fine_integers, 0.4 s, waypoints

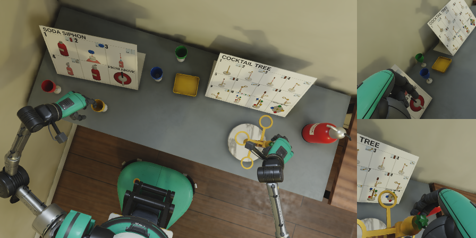R 536 -381 364, -1 0 -100, 86 -51 -1, 34, tips 16 23 124, 24 72 125, 6 71 124, -10 42 57, -22 42 52. L 459 300 401, -9 -19 -98, -91 43 0, 25, tips 15 -20 124, 15 -74 125, 7 -44 74, -10 -40 66, -21 -39 59. Base. Camera 469 -32 1414, 6 1 -100, 30 -96 1
53611,-38104,36357,-27280,-15514,174,3398,1637,2276,12434,2376,7224,12523,562,7125,12448,-996,4153,5678,-2198,4154,5167,45914,29979,40097,15871,-24987,1617,2456,1517,-1960,12421,1510,-7436,12505,653,-4395,7400,-975,-4008,6613,-2147,-3937,5947,0,0,0

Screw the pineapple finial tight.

53814,-37980,36422,-17588,-26089,46,3940,1491,1956,12436,2373,7401,12518,663,7396,12563,-996,4046,6235,-2139,3987,5628,46016,30046,40062,15870,-24982,1614,2490,1501,-1912,12422,1514,-7349,12501,653,-4338,7341,-977,-4018,6556,-2131,-3900,5914,17,9,2
